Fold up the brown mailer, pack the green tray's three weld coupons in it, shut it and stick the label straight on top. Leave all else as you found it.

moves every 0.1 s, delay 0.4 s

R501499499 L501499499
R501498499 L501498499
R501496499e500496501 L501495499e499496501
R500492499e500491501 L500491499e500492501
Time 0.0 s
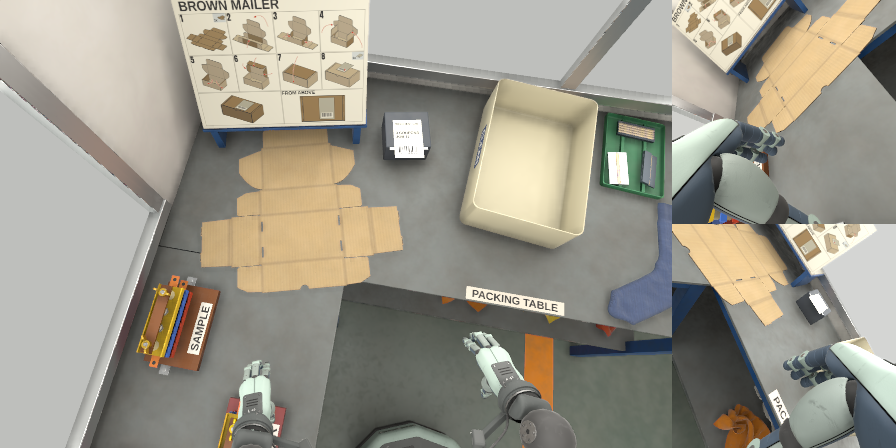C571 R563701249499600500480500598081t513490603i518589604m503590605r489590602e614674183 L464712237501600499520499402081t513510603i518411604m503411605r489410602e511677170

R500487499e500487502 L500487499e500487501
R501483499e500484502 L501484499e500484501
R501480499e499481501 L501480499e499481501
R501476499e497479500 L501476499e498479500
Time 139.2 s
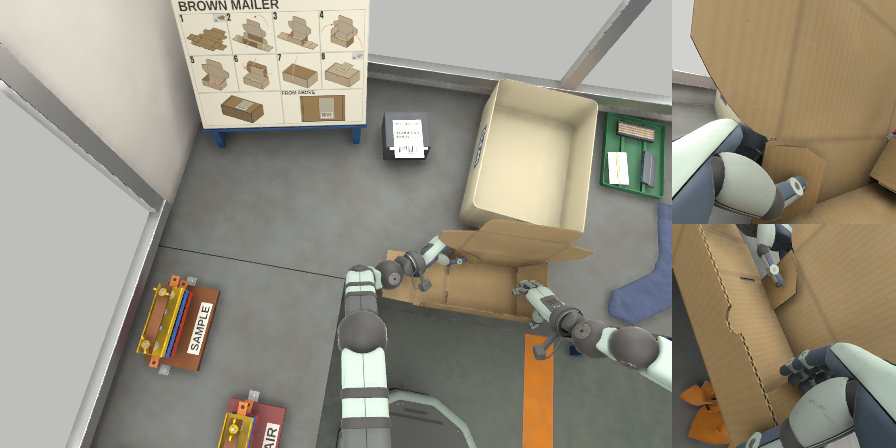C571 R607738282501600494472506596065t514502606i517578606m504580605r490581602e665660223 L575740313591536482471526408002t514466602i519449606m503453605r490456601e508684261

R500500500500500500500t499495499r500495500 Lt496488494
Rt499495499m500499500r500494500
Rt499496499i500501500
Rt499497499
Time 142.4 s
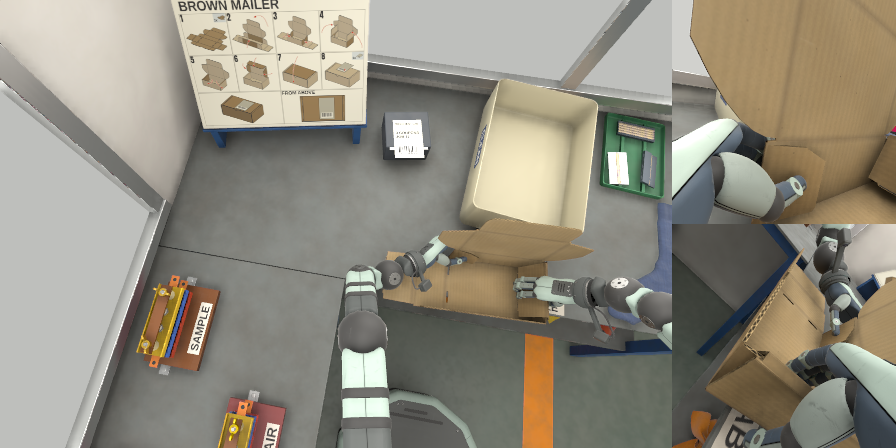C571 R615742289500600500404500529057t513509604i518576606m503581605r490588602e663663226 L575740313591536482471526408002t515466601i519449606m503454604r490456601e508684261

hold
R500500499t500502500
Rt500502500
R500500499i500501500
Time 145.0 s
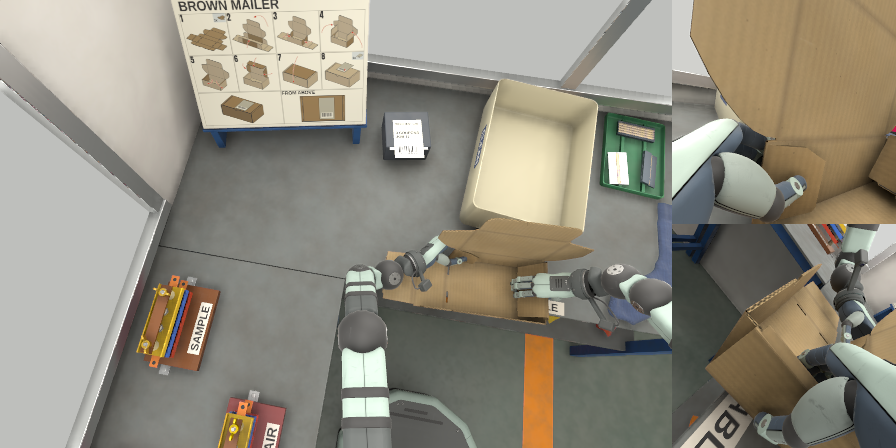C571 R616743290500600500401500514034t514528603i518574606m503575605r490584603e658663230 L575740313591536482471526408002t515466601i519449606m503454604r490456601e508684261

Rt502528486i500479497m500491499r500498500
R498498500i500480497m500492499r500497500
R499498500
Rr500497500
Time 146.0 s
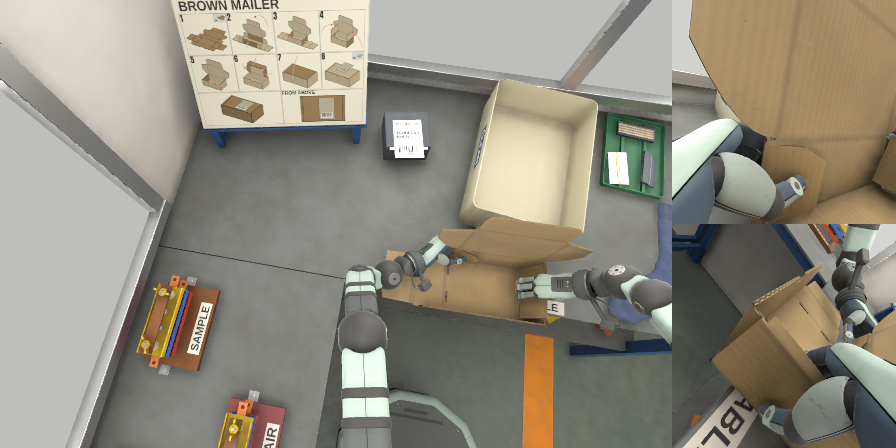C571 R617743290500600500401500514028t514532603i518572606m504573605r490574602e658663229 L575740313591536482471526408002t515466601i519449606m503454604r490456601e508684261

hold
hold
hold
Rt502526487m500491499r500495500
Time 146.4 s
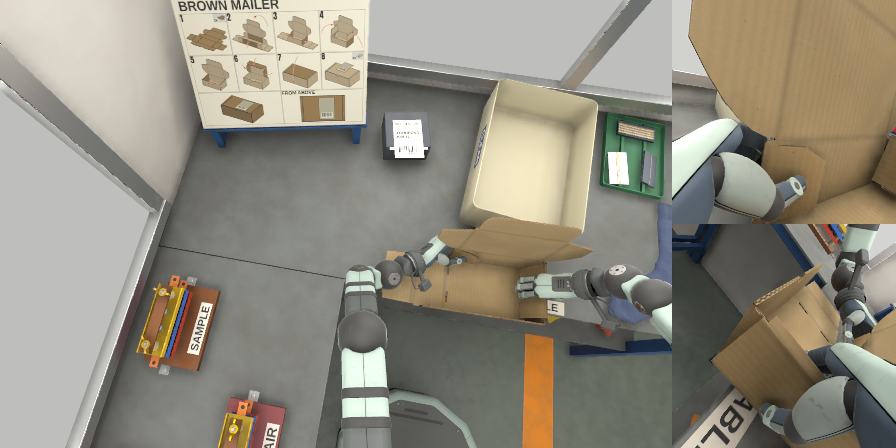C571 R617743290500600500401500514028t514532602i518572606m504573605r490571602e658663229 L575740313591536482471526408002t515466601i519449606m503454604r490456601e508684261

hold
hold
R501499499
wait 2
R500498499500501500500t501524487
R500497497500507499500t500512495i500490499m500496499r500498500e506503496 L500504497t497479489i498518493m501508496r500502499
R500495495500513499500t501500500i500501500m500501500r500501500 L500505497t498474485i497521491m501510495r500503499
R499494493500516499500t501500500 Lt499472484i497523490m500511495
R499493493500517499500m500499500r500498500 Lt498472483m500510495
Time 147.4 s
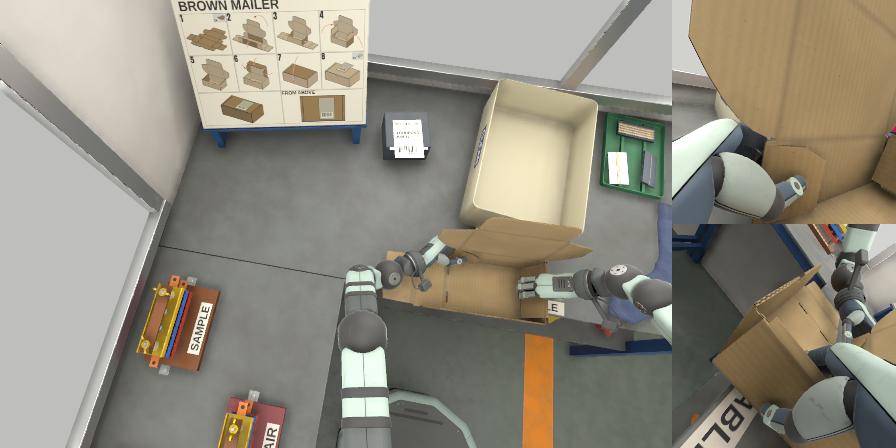C571 R617743290500600500401500514028t513532603i518572606m503573605r489571602e659663229 L575740313591536482471526408002t515466601i519449606m503454604r490456601e508684261

R498494493499517499500m500499500r500498500 Lr500502499
R498496492499516499500t501500500i500501500m499500500r500498500 Li499525489m501512494
R498496491500516499500t501497500i500505500m500504500r500501500 L498504497
R498496491500516499500t501495500i500503500m500502500r500498500
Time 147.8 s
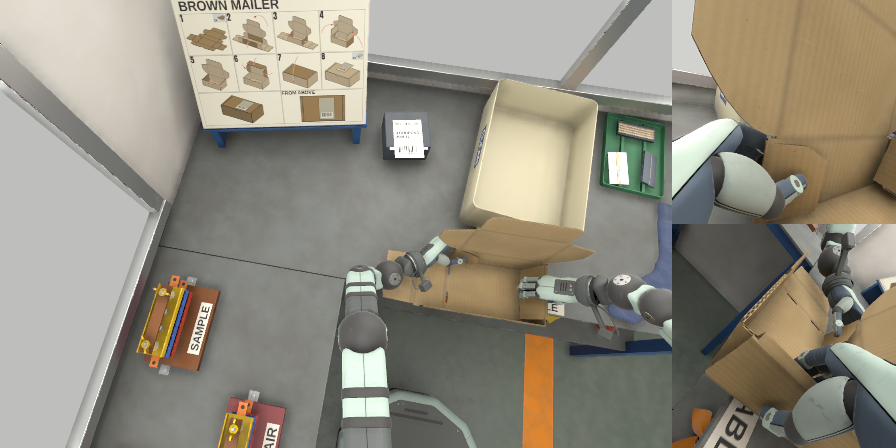C571 R617741288501600499408502538032t513530603i518573606m503575605r489575602e665663224 L576740313591536482471526408000t515464601i517448606m504454605r490458601e508685261

R498497490499515499500t501489500i500505500m500504500r499500500 Lt498474484i500525488m503512493r500501500
R497498490499515499500t500489501m500502500r500498500e506503493
R496499490499516499500t499485501i500506500m500504500r500501500
R494499489499517499500t499487501r500499501
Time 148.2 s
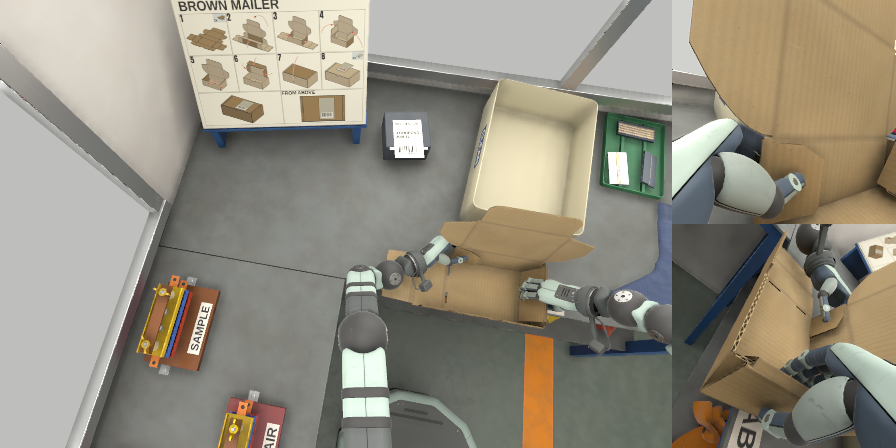C571 R616739285502600499418503557038t513527604i518577606m503578605r490579602e670663219 L576740313591536482471526408000t515464601i516448606m501455605r490459600e509685261

R493499490499518499500t500487500i500506499m500505500r500501501 Lt496474484r500502500
R492499491498518499500t500491500m500505500r500500501
R491500492498517498500t500491500i500507498m500507500r500502501
R490500494499517497500t500493500i500506498m500506499r500502501
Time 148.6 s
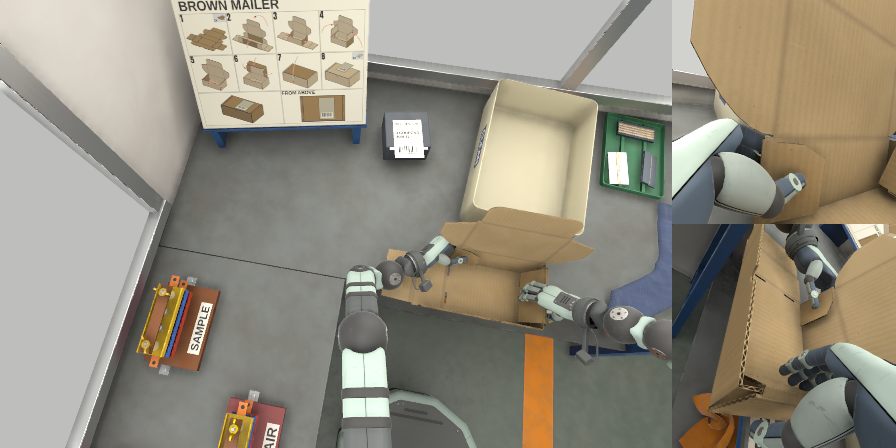C571 R614738281503600497433504574058t513511605i518583606m503581605r489585601e672663216 L576741313591536481471526408000t515464601i518448606m501455604r490459601e508685261

R491499497500515497500t500492500i500507496m500508497r500505499 Lm503512493r501503499
R493499499500511497500t500493499i500506496m500506497r500506498
R494499501500509498500t501495499i500505497
R494499503500507499500t502502501i500494502m500496502r499494501e490500510
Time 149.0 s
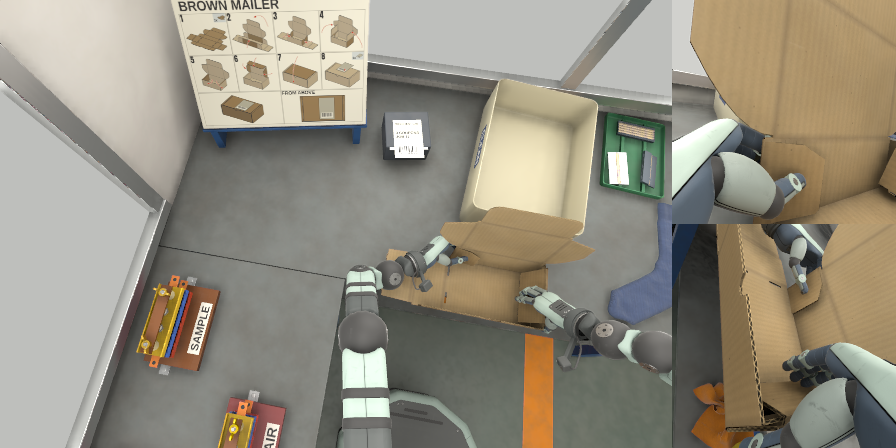C571 R610738278504600494458507590080t512498605i518591603m503590605r490591602e670661219 L576740313591536481471526408000t515464601i518449606m501455604r490459601e508685261

R494499505500506499500i500492503m500491503r499491502e490502510
R495500507500504498500t503503501i500492502m500488502r499491502
R497500511500502498500t503503501i500497500m500489501r499489502 Lt495474483
R498499512500500498500t503504502i500499499m500495500
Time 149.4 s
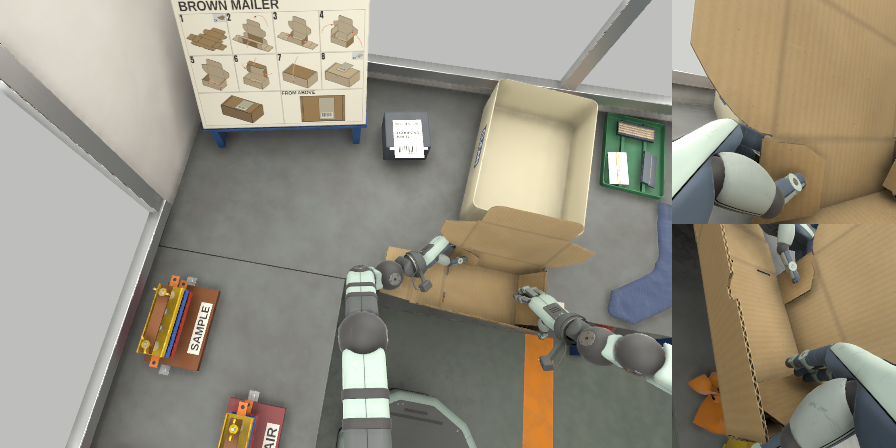C571 R608738278506600493469508595081t510487602i518588605m503592604r491593600e666660223 L575740313591536482471526408000t515464601i518449606m501455604r490459602e508685261

R498499509t504504502i500502499m500497500
Rt504505502i500503498 Lt495475485m503513492
Ri500503498r498493501
Ri500503498
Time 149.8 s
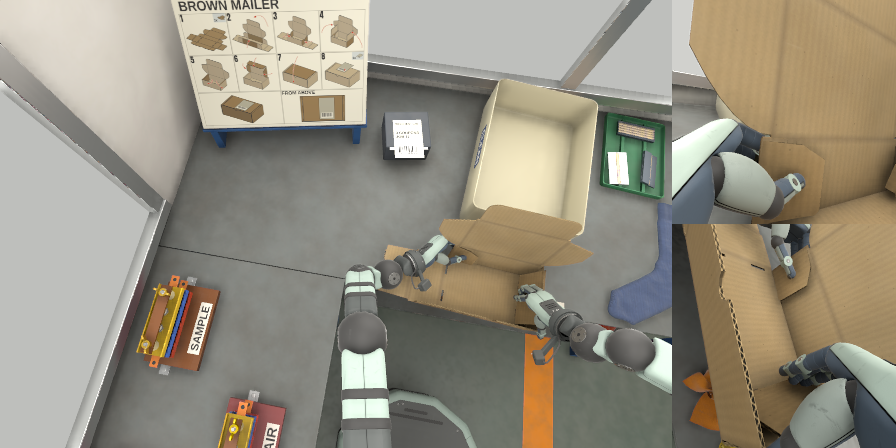C571 R608738280508599493470509595081t509483600i518580607m503580605r491588601e663660225 L575740314591537482472526408000t514463601i518448606m501455604r490459602e508685261

Rt504509503i500506498m500499500 Lm500512494
R498499501499500501500t504507503i500507498m500502500r499495501
R500499497500499503500i500508498m500507500r499500501
R501499495500499503500t504500500i500511496m500513498r499506499 Li499526488m503514492r500504498
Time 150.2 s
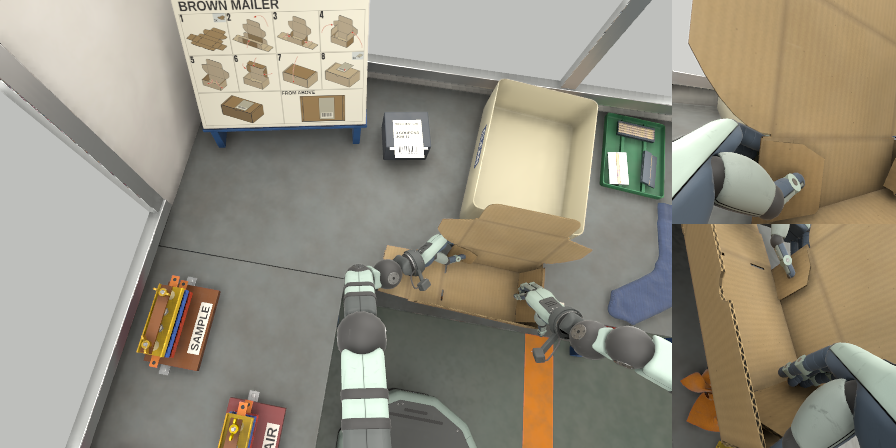C571 R608738281509599494470509595081t509484600i517579607m503579605r491587601e663660225 L575741314591537483472526408000t515463601i518448606m505453605r490459602e508685261

R503499493500499503500t503503501i500506498m500508500r499503501
R503500493500498503500t503500500i500506497m500507498r498505499 L501505494501501500500
R503501493t502501501i500504499m500502500r498502500 L499505495503501500500
R501502495500501501500t500497498i500508496m500504498r498504498 L497505495503501500500t494475485m503514492r501504498
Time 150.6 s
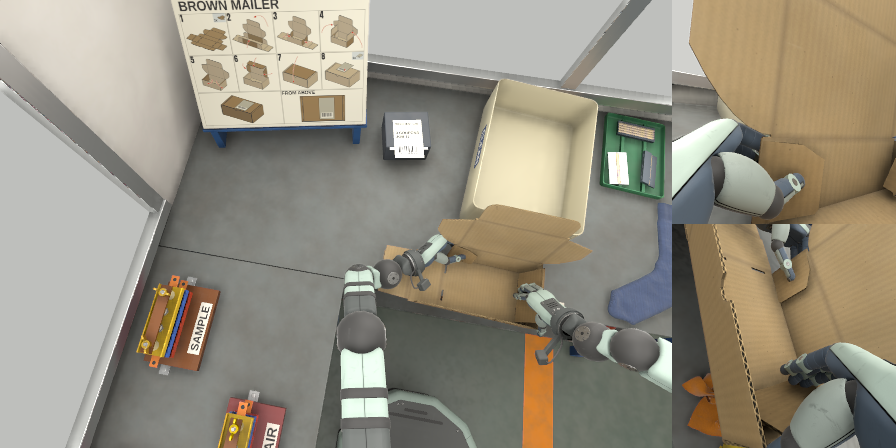C571 R608738280505600495467507594081t511487602i517587605m503589605r491591601e666661223 L575740313591536482472526408000t514464601i517448606m501454605r490459602e508685261

R498502497501505500500t499499499i500504498m500501499r499500500 L496505495503501500500
R494502497501511498500t499496498i500505497m500504498r499502498 Lt494475484m502513492
R490502497501516497500t500498499i500501499m500502499r499500499 Lm500511494r501503499
R488501499502518497500t500495497i500504497m500505497r499503497
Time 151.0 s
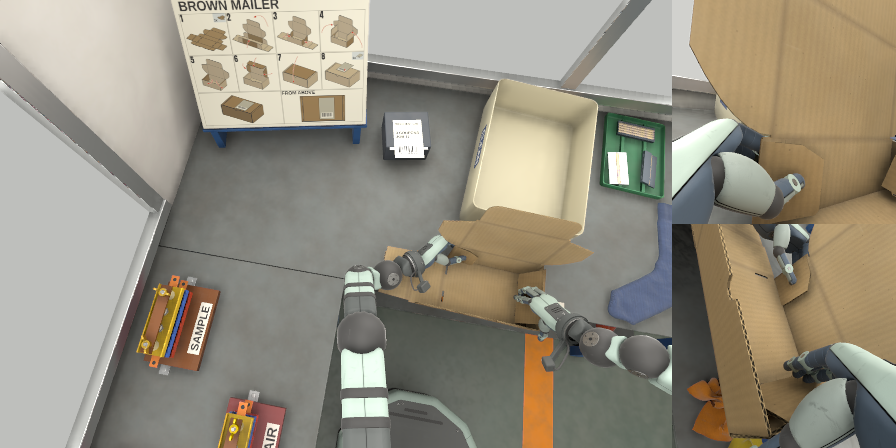C571 R609738278502600495466505594081t513487602i517591603m503593604r490596600e669661220 L575740313592536483471530409000t514464601i516448606m502455605r489459601e508686260

R489499501502517498500r499502498e474497521
R493499501501511499500e482500514 L498504498500500501500
Re493503506
Ri500501500r499499500
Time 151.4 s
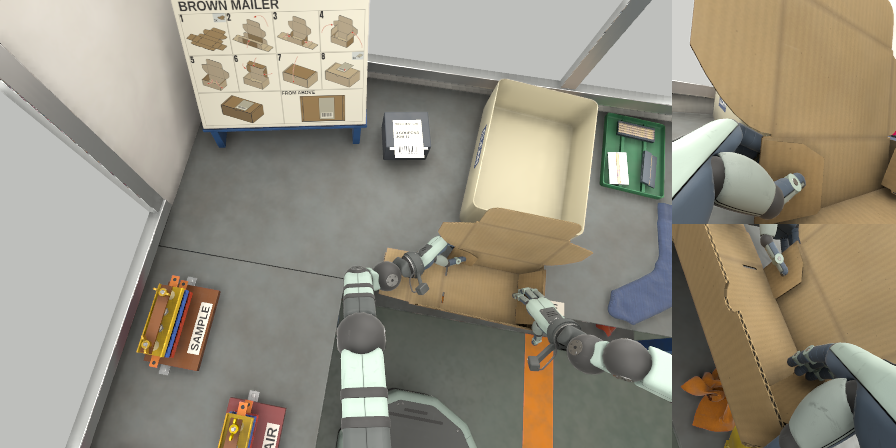C571 R606739277505600497486504599081t513483600i517595601m503596602r490599597e661660227 L575741312592536483471532410000t515464601i516448606m505454605r490460601e508687260

hold
R500499500t500501501i500500501m500498501r499499501
R500497501499499500500t500503502m501500500r499495503
R500496503499498500500t500507503i500495502m500498501r500492505
